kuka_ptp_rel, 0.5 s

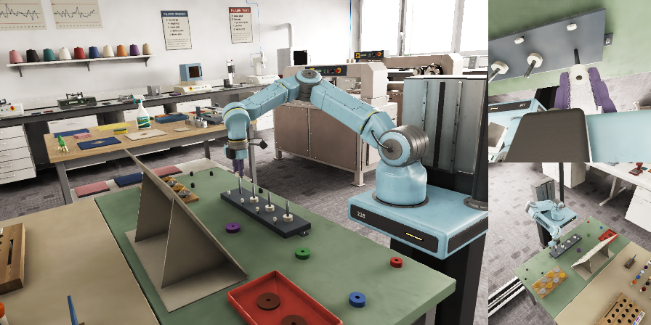R joints -94 -62 -102 100 -90 89 -19, 439 -357 105, 0 0 -100, 0 -100 0, 26. Torso joints 525. Base. Camera 995 616 481, -49 -82 -29, -85 53 -8

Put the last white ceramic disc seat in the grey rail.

PTP_REL {A1 -0.33, A2 -0.95, A3 -0.84, A4 0.32, A5 -0.70, A6 -1.05, A7 0.94}
GRIP(16.6)
